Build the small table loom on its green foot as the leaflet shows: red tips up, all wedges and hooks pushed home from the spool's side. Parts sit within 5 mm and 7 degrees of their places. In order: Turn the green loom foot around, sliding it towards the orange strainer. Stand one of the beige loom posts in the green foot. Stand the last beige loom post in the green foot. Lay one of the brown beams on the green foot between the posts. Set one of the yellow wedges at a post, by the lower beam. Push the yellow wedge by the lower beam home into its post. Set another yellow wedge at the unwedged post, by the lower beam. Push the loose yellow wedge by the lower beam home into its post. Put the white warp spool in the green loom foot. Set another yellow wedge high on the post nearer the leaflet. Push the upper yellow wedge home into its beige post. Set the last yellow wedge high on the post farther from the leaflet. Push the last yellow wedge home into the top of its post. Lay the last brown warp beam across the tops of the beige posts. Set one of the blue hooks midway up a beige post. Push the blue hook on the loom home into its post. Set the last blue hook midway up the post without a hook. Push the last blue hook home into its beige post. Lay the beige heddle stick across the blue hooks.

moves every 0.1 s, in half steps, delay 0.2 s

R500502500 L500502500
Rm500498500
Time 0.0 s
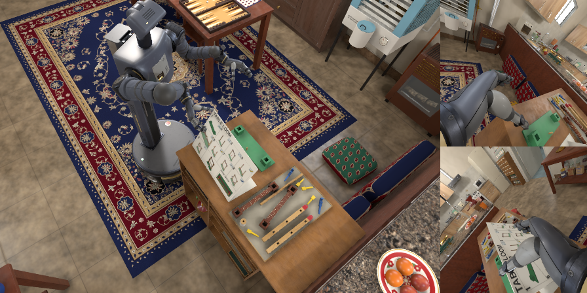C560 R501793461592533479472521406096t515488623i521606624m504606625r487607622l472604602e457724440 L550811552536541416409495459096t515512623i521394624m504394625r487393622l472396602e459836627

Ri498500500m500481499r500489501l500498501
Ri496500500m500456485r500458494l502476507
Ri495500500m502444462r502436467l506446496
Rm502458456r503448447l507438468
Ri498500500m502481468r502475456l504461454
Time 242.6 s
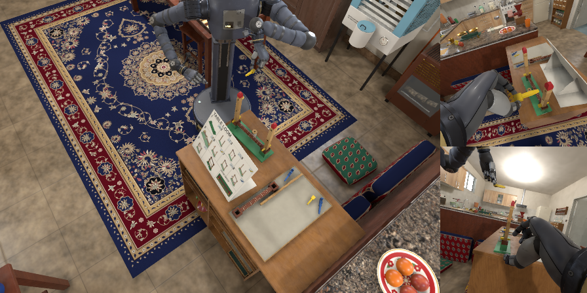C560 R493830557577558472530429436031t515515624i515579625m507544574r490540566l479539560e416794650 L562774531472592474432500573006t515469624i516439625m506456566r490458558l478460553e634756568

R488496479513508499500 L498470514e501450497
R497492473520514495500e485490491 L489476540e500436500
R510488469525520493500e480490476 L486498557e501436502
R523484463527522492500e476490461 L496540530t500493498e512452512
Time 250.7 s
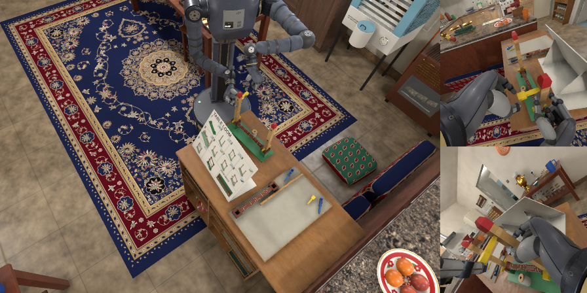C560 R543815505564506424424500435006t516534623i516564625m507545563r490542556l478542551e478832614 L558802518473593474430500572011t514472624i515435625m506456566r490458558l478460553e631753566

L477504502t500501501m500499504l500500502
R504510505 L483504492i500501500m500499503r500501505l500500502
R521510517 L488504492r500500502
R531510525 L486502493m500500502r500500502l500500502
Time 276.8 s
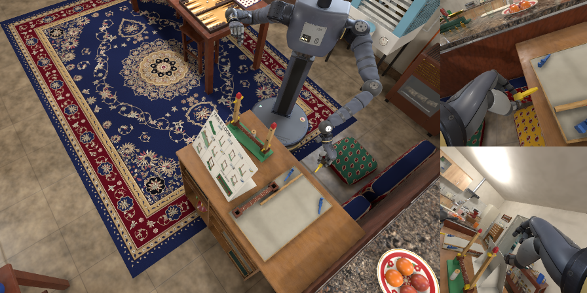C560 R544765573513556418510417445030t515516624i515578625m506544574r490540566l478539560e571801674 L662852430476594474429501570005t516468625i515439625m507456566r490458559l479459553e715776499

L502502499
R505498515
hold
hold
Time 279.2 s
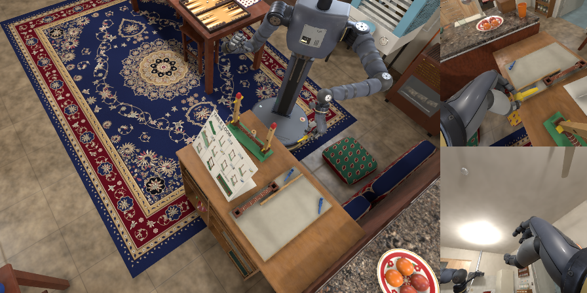C560 R552753554565477428464407496030t515516624i515578625m506544574r490540566l478539560e575826639 L629803447458590492450484585005t515467624i516439625m507456565r490458558l478459553e715754495

R522486457489482470500e518512452 L432500577492478482500t501487496i501513496
R523488454491482469500e509506467 L431502566493480485500m500500499
R526490451494482468500e504504474 L432502553495486489500t501489497i502511497
R529494447499482468500e502504475 L440502533497494493500t501493498i501507498
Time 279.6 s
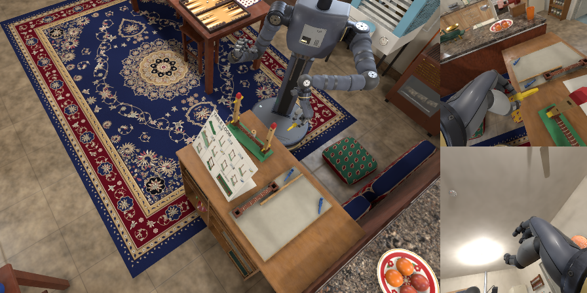C560 R557748545566455440443418499030t515516624i515578625m506544574r490540566l478539560e580829627 L615801464469594482437494577005t515467624i515440625m507455564r490457556l478458551e697752494

R527502444500482467500e505504472 L452502515t501494499i501506498m499501501r500500501l500500501
R528510439503482468500e505504472 L467504500m499501502l501501501
R530518436508482470500e506502473 L476506491r500500502l501501502
R529530432514482472500 L488506492m500500502
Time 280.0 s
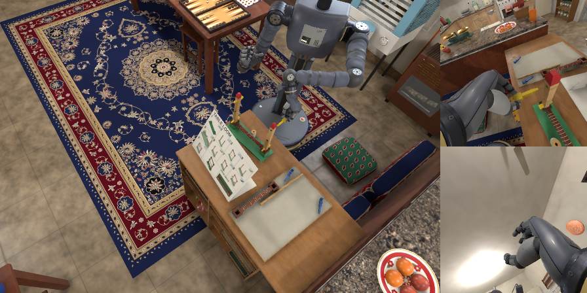C560 R563746533560438450425435491030t515516624i515578625m506544574r490540566l478539560e582830620 L603801470474594479433498575006t515468625i516439626m507455564r490457557l478458551e679752497

R525542429517480475500
R524554428521480478500 L500502500
R524562426524482480500
R520572427528482485500
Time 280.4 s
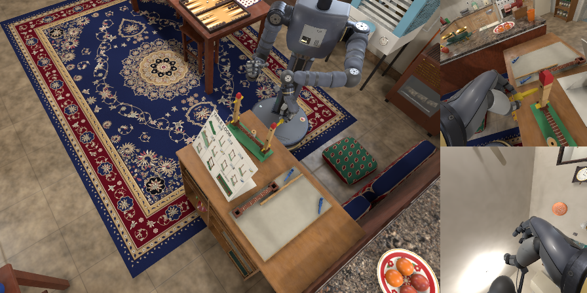C560 R568753518554431452416454473030t515516624i515578625m506544574r490540566l478539560e585831615 L601801469474594479434498575005t515468625i516439625m506456566r490457558l479459553e676752498

R517576431530484489500
R514578433530486493500
R514580434531486497500
R512582435533488500500
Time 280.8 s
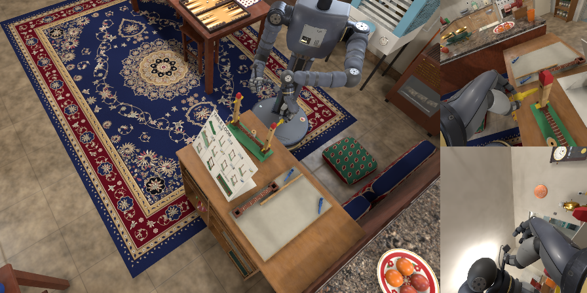C560 R573769501553435445416471454030t515516624i515578625m506544574r490540566l478539560e585831612 L601801469474594479434498575005t515468625i516439625m506456566r490457558l479459553e676752498

R511582436535490504500
R511582438535490509500
R512580440535492510500
R509574443536494512500
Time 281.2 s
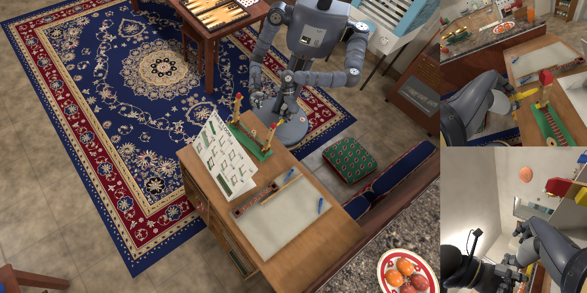C560 R576787486559451435421484441030t515516624i515578625m506544574r490540566l478539560e578829609 L601801469474594479434498575005t515468625i516439625m506456566r490457558l479459553e676752498

R510566445535494515500
R510556449535496515500
R510546454534498518500
R512536458533500520500
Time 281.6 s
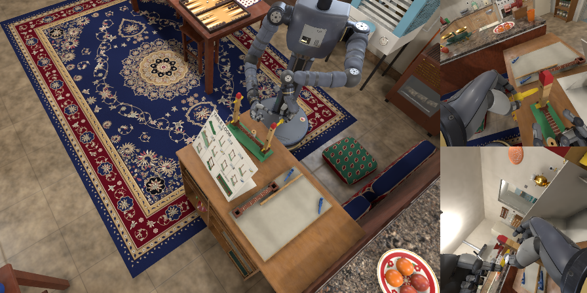C560 R578804473566475429425493434030t515516624i515578625m506544574r490540566l478539560e568826603 L601801469474594479434498575005t515468625i516439625m506456566r490457558l479459553e676752498

R513530461531502521500
R517522460523502516500
R519516459513500509500
R517510464506500504500
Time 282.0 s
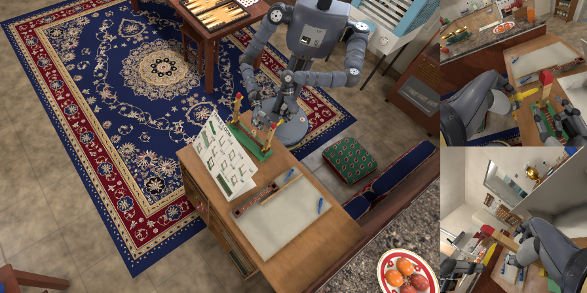C560 R581812464567502426426499433030t515516624i515578625m506544574r490540566l478539560e559821596 L601801469474594479434498575005t515468625i516439625m506456566r490457558l479459553e676752498

R514506472
R509502485
hold
hold
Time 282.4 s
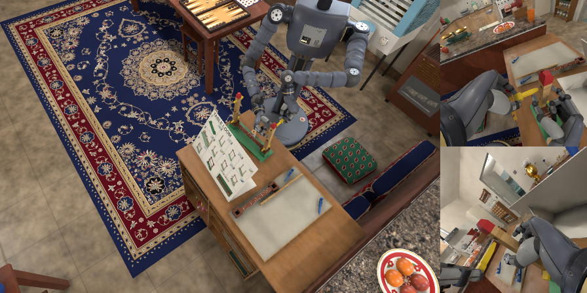C560 R584814456567507426426500433030t515516624i515578625m506544574r490540566l478539560e561819588 L601801469474594479434498575005t515468625i516439625m506456566r490457558l479459553e676752498

hold
hold
Rt500504501i500495500 L498502496496500502500
R500504500502500499500e488494499 L498502495493502503500
Rt500504500i500495500 L499504498493502503500
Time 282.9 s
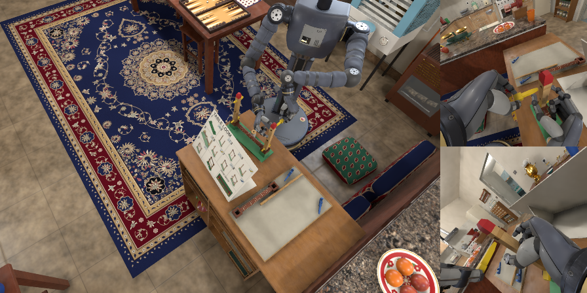C560 R584814456567507426426500433030t515516624i515578625m506544574r490540566l478539560e561819587 L601801469474594479434498575005t515468625i516439625m506456566r490457558l479459553e676752498

Rt500505500i500495500
Rt500505500i500495500 L500502500500500500500
Ri500494500
Rt500505500i500494500
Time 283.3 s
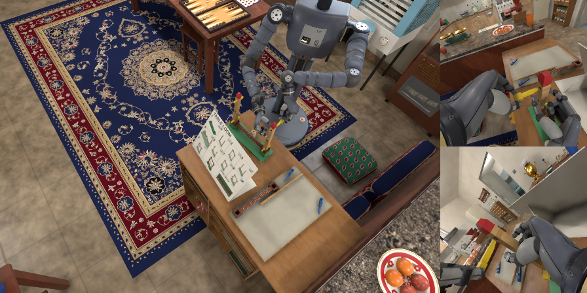C560 R584814456567507426426500433023t515521624i515573625m506544574r490540566l478539560e560818587 L600802468472593476434500575005t515468625i516439625m506456566r490457558l479459553e677752498

Rt500505500i500494500
Rt500505500i500494500
Rt500505500i500494500
Rt500505500i501494500
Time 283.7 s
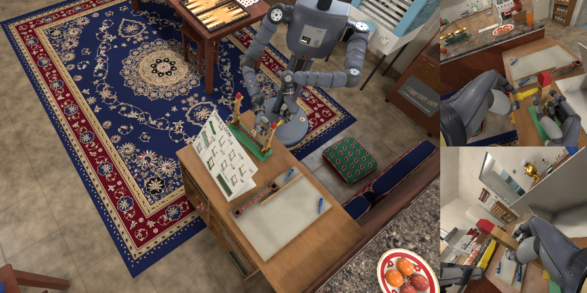C560 R584814456567507426426500433014t515526625i515566626m506544574r490540566l478539560e560818587 L600801468472593476434500575005t515468625i516439625m506456566r490457558l479459553e677752498

Rt501507498i502492498
R500508500t502523491i504476490m500500497r500500498l501501498
R500512500t504537482i507464480r500500497
R501512502t505541479i508461477m500500497l501500497
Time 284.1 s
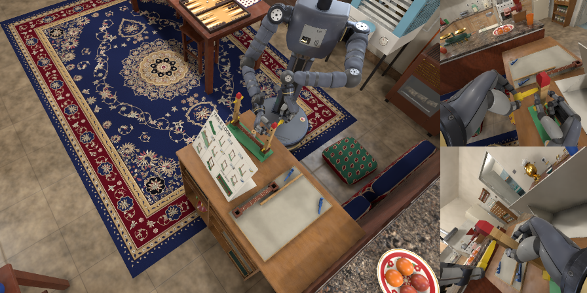C560 R584814456567507426426500433009t515529625i515563626m506544574r490540566l478539560e560818587 L600801468472593476434500575005t515468625i516439625m506456566r490457558l479459553e677752498

Rt505541479m500500497r500500497l500500497
Ri508461477m500500497r500500497
Rm500500497l500500498
Rm500500497r500500497l501501498
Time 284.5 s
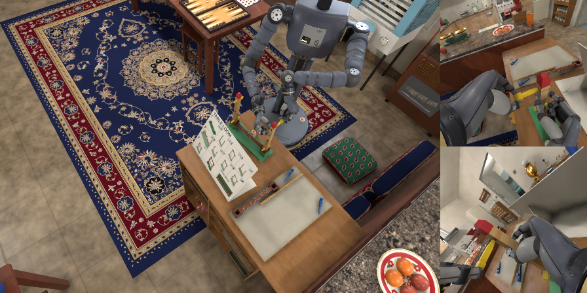C560 R584815457567506426426500433007t516531624i516561625m506544571r490540563l479539556e561818587 L600801468472593476434500575005t515468625i516439625m506456566r490457558l479459553e677752498

Lt502493498i501506498r500501500
Rm500500497r500501497l500501498
L501506502498500501500
Rm500500497r499501498l500500498 L499506498
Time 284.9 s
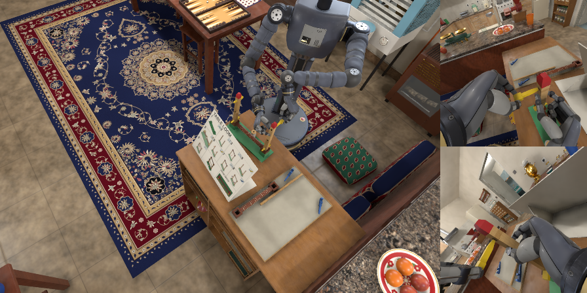C560 R584815456567506426426500433007t516531624i516561625m506544567r491540559l479540554e561819587 L600801468472593476434500575005t515468625i516439625m506456566r490458559l479459553e677752498

L495504494498500501500
L489502490
Rm500501499r500501499l500501499 L485502487
L486502489i501507498
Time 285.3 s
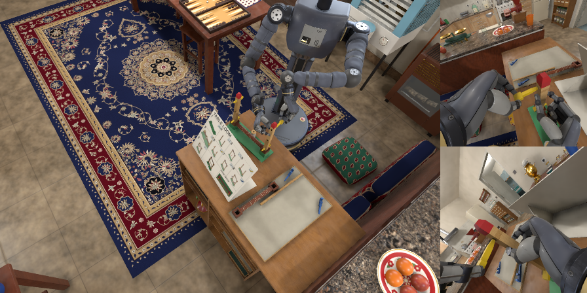C560 R584815456567506426426500433007t516531624i516561625m506544564r490541557l479541552e561819587 L600802468472593475434500575005t516467625i516438625m506456566r490458559l479459553e676753498

Lt501494498
L499502498
hold
Lt500494499i501506499
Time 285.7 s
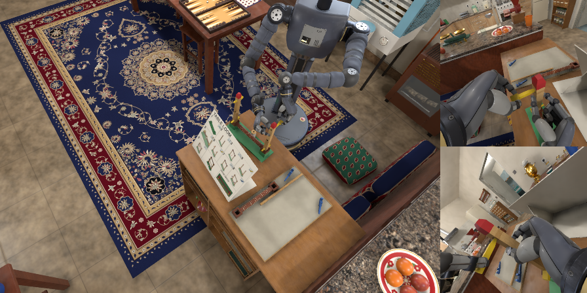C560 R584815456567506426426500433007t516532624i516562626m506545563r490542556l478542551e561819587 L598802466472593475434501575005t516467624i516439625m506456566r490458559l479459553e674753499

hold
hold
L503502503
L508502507
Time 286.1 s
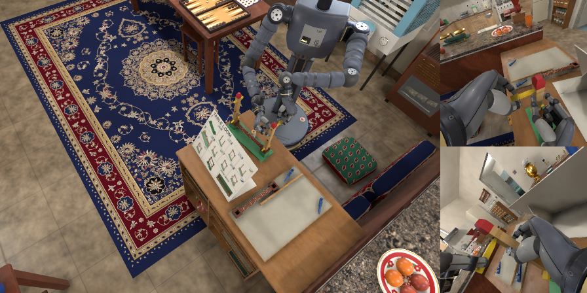C560 R584815456567506426426500433007t516532624i516562626m506545563r490542556l478542551e561819587 L598802466472592475434501575005t516468625i516439626m506456566r490458559l479459553e674753499

L510502508
L510502508
L507502506
Rt503539480i508459476r500501499
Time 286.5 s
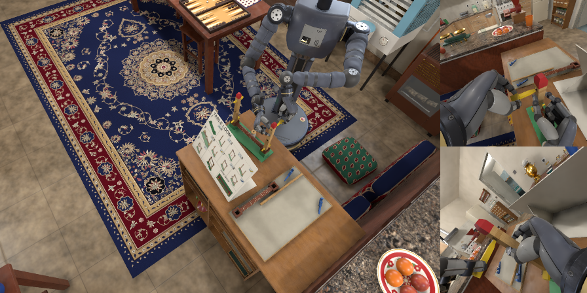C560 R584815456567506426426500433007t516532624i516562626m506545563r490542556l478542551e561819587 L599802468472592475434501575005t516468625i516438626m506456566r490458559l479459553e676753498

hold
hold
hold
L491502491495498498500
L483502486490498498500
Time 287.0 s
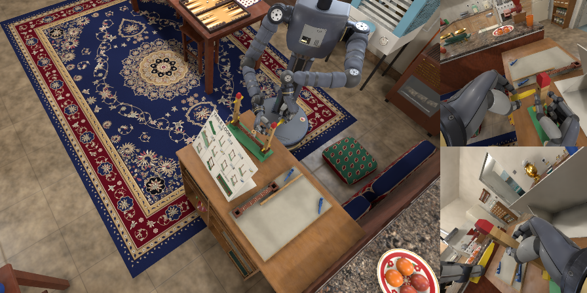C560 R584815456567506426426500433007t516532624i516562626m506545563r490543556l478542551e561819587 L600802468472592475434501575005t516468625i516438626m506456566r490458559l479459553e676753498

L480502485
L483504486
L491504491
hold
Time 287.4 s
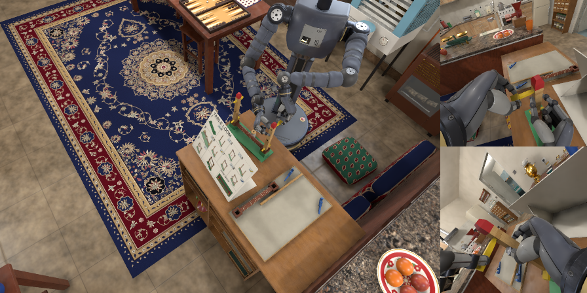C560 R584815457567506426426500433007t516532624i516562626m506545563r490543556l478542551e561819587 L597802465473592470434504575005t516468625i516438626m506456566r490458559l479459553e673753499

Li500508498
Li500507498
Li501507498
hold
Lt501496499i501505499
R502512499 L500502500t500498500i500502500
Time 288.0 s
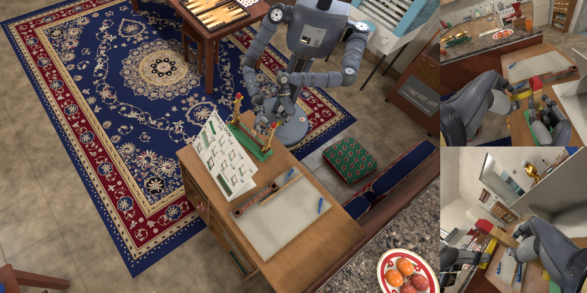C560 R584815456567506426425500433007t516532624i516562626m506545563r490543556l478542551e561819587 L596802465473592470434504575005t516468625i515439626m506456566r490458559l479459553e672753500

L501502502t500501500i500499500
R501514502 Lt500502500i500498500
R500516500 L503502503t500504500i500497500e504490498
R500518500 L522502519t500505500i499496500e523490492
L536504536m500500502r500501503l500501502e532490488
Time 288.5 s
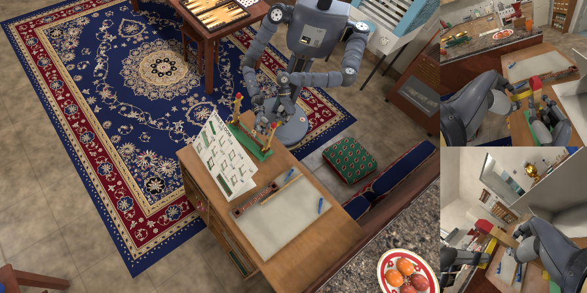C560 R584815457567506426426500433007t516532624i516562626m506545563r490543556l478542551e561819587 L596802465473592470434504575008t515469625i516437626m506456566r490458559l479459553e672753500

R503518501503500501500 L517508538t500502499r500502503l500500503e515498495
L486508528i500500499m500502505r500502504l500501503e483500506
L474508511r500501503l500500503e477498508
R498518501 L480506494m500501504
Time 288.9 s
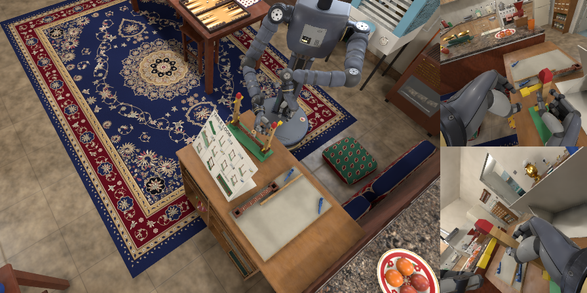C560 R585815456567506426426499433007t516532624i516562626m506545563r490543556l478542551e561819587 L600802473472591470434504575014t515473624i515433626m506456568r490460561l478460555e676753498

R510518508 L486502489t500499500r500500502l500500502
R521518517 L490504493m500500502r500500502
R527518521t502537481i508458475 L486502493m500499502
R528518523t502531484 L480500489r500499501l500500501
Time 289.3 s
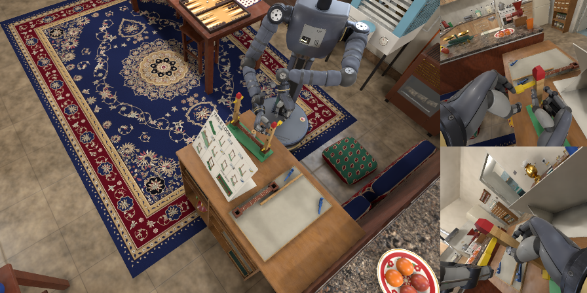C560 R585815457566506425425499434006t517535623i516565626m506545563r490543556l478542551e562819588 L597803473473592471433504574013t515473624i515433625m506457572r490461564l478460558e672753500

R523518516t502525487 Ll501501501
Rt504528484 L491500495i501502500
R512518508 Lm500500501
Li501503500
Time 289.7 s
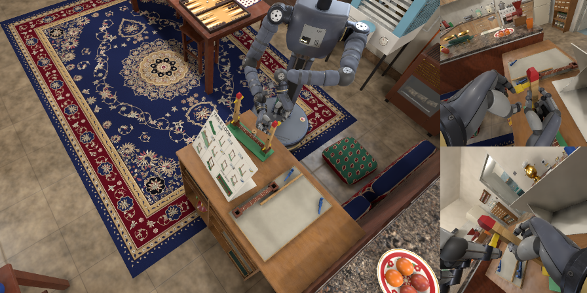C560 R587815460566506425425499434002t516543621i516573626m506545563r490543556l478542551e564822591 L594803472474592471433504574013t515472624i515432625m507457574r490460566l479461559e669753501

L495502494
R505518502t503525485 L486502482i501503500
R504518500 L478500470
R505516502 L476500471
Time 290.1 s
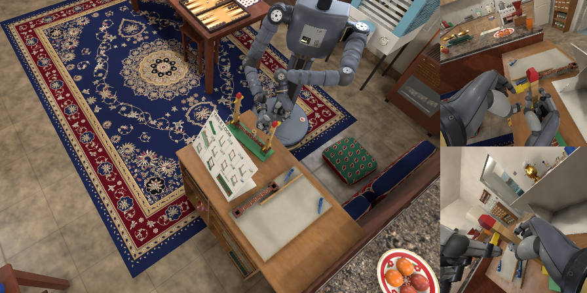C560 R588815460566506425425499434000t517545621i516575626m506545563r490543556l478542551e565822591 L594803471474592471433504574012t515472624i515433625m507457574r490460566l479461559e669753501

L476502476
R518518510t503518488 L477504478
R523518516t502515490 L479506479i501499500
R523518516t502510493
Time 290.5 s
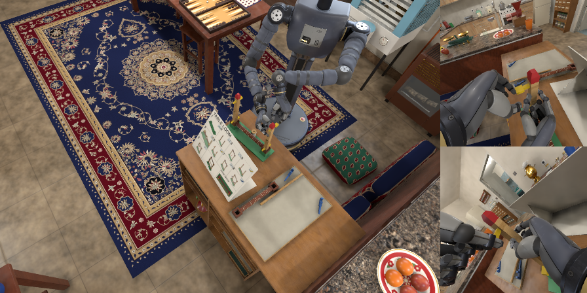C560 R587815460566506425425499434000t517554616i515585626m506545563r490543556l478542551e564821590 L591802468474592471433505574011t515472624i515435625m507457574r490460566l479461559e666753503

R518518510t501504498 Li501498501
R505518496t500501501 L491508489
R485512481t500508495i509434476 L503506501
R481510478t500517489i508441478l499500500 L511506510
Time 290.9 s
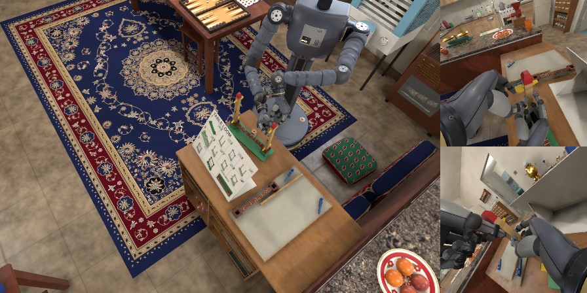C560 R588815461566507425425499434000t520558614i515586626m506545563r490543556l478542551e565822591 L590802466474592470432505574013t515472624i515433626m507457574r490460566l479461559e664753503

R484506479t500523485 L523504516
R493500484t500531479i508456479 L536504526i499501499e535488484
R499494492t499529482i508459477l501500500 L542504534
R502492499 L527502525i499500500
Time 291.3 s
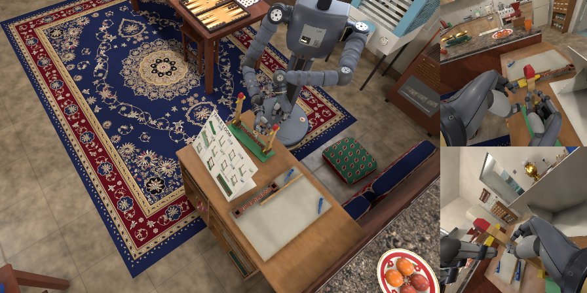C560 R584816457567507426426500433000t521541623i516562625m506545563r490543555l477542551e561819588 L593802469473592470434504575012t515472624i516434626m507457574r490460566l479461559e668754502

L509500511
hold
hold
R500504500
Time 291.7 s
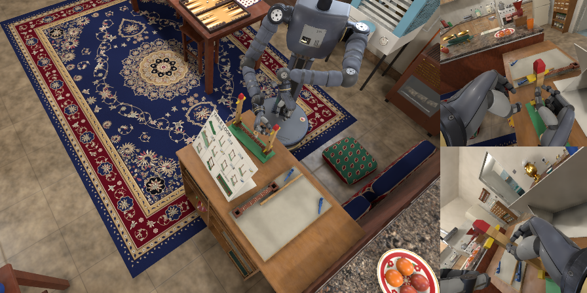C560 R584814456567507426426500433000t520539623i516560625m506545563r490543555l478542551e561819587 L598802473473591470434504575012t515472624i515434626m507457574r490460566l479461559e673753499

hold
hold
hold
R500504500 L494500483
R500508500 L489498466
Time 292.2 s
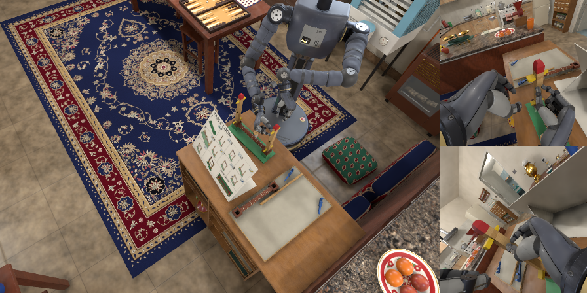C560 R584815456567507426426500433000t520539623i516559625m506545563r490543555l478542551e561819587 L598802473473592471434504575012t515472624i515434626m507457574r490460566l479461559e673753499

R500510500 L486496460
R500510500 L487496462
R500508500 L488498473
R503510503 L489500485
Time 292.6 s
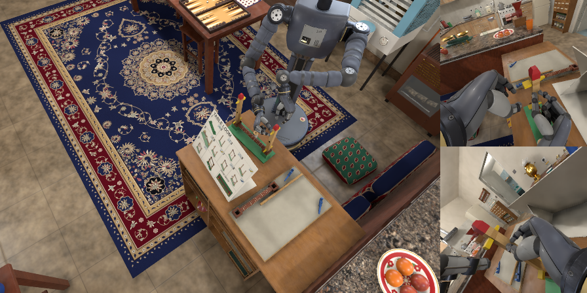C560 R584816456567507426426500433000t520539623i516558625m506545563r490543555l478542551e561819587 L596802467473592471434504575012t515472624i515434626m507457574r490460566l479461559e671753500

R512510512 L488502492
R522510519 L487504495
R532510523 L488504497
R541508528t501515490 L484504494
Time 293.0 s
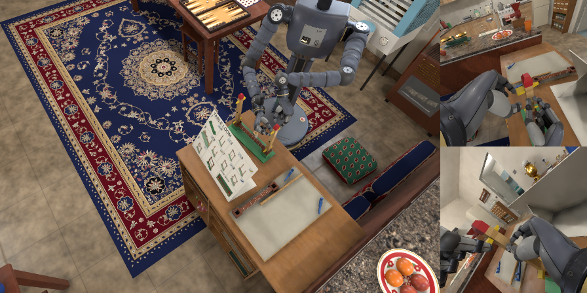C560 R584816457566507425425500434000t520539622i516559625m506545563r490543555l478542551e562820588 L593801463473592471433504575012t515472624i515434626m507457574r490460566l479461559e669753501

R543508527t501508495 L481504491
R541510523t500502499i509451474 L477504488i501503499
R534510518t499500501 Li501504499
R524510509 L486506489i502505499
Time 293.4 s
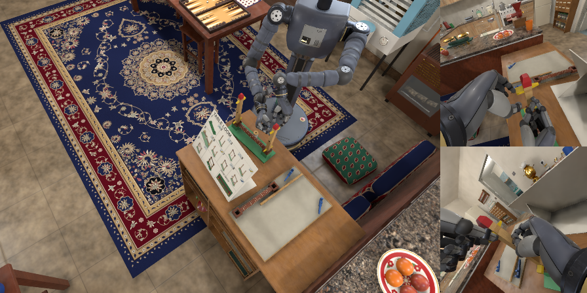C560 R588816461565507424424499435000t520565609i515575627m506546563r490543555l478542551e566823592 L592801464475592471432505573014t515472624i514431626m507457574r490460566l479461559e667753502

R506512493 L497506493i502506499
R488512477t499496503i508442480m500500498r499501498l500501499 L507504497i502507499
R483508472t500501500i509443474r499501499 L515504504i502507499e527488488
R486504478t501501499i508456478l499501499 L520502511i502507499
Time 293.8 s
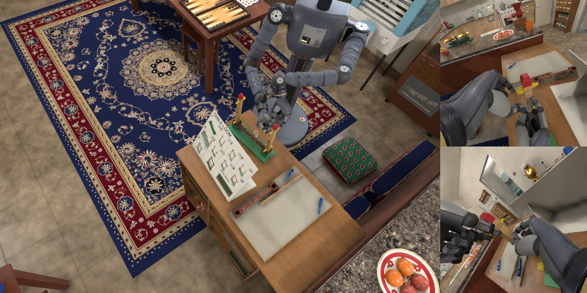C560 R588816461565507424424499435000t519564610i515578627m506546563r490543555l478542551e566823592 L592801463475592470432505573014t515472624i514431625m507457574r490460566l479461559e666753502

R491496489t500501500i506468485m500501498r500501498l499501499 L529502520
R497490497t499496501i503478491m500501498l500501498 L529500524i499498500
R500494500t497480507i500499501m500498514r501496512l502496510 L518502516i499496501
Ri500500502
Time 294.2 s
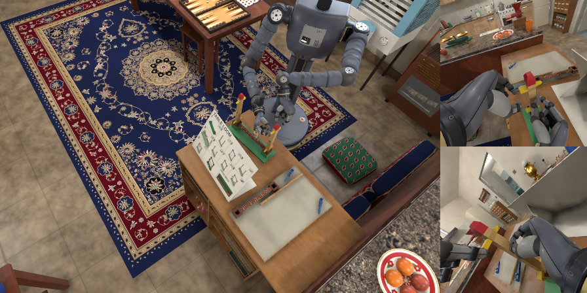C560 R584816456567507426426500433000t518552617i516558625m506546561r489544554l477543549e562819587 L596801466473592470433504574010t515472624i516438624m507457574r490460566l479461559e672752500

Rt498483506i500500502
Rt499495502i500497501 L498502501
Rt500500501i501495499
hold
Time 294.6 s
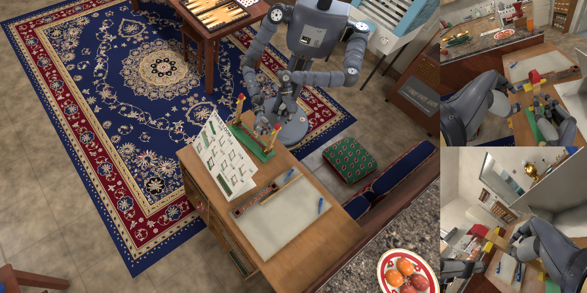C560 R584815457567507426426500433001t515535623i516557626m507543574r490540565l479539559e561819587 L599801468473592470434504575012t515472624i515434625m507457574r490460566l479461559e674752499

Rt500502501
Rt500502501
Rt500497501i498514501 L498494501t500508500i500492500
Rt500486500i497521501 L495476504
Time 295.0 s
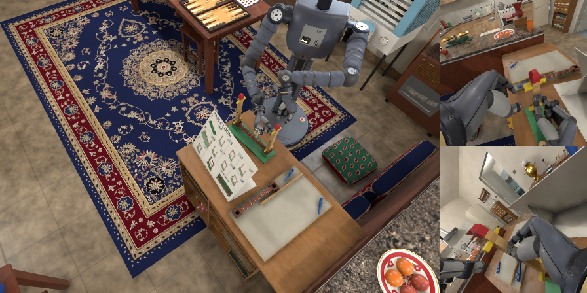C560 R584815457567507426426500433000t515535624i517548625m506544575r490540566l479539559e561819587 L598801468473592470434504575012t515472624i515434625m507457574r490460566l479461559e674752499

R504502498t500475499i498527500 L493456519499498494500
Rt500473498 L490440537497496484500
R503502501t500488499 L490430555496496477500e455444522
R502502504t500499500 L491426568496496477500e456420529
